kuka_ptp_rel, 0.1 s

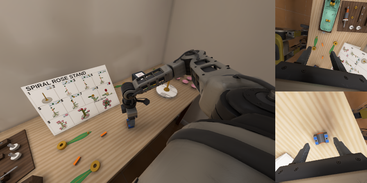R joints 80 55 -107 118 -107 71 0, 357 -213 75, 0 0 -100, -92 39 0, 76. L joints -24 136 41 124 -51 74 -36, 330 199 344, 0 0 -100, 100 0 0, 60. Torso joints 467. Base. Head -40 42. Camera 104 -54 547, 57 -47 -67, -64 -77 0

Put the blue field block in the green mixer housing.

R: PTP_REL {A1 -0.22, A2 -0.06, A3 -0.10, A4 -0.13, A5 -0.23, A6 -0.21, A7 0.03}
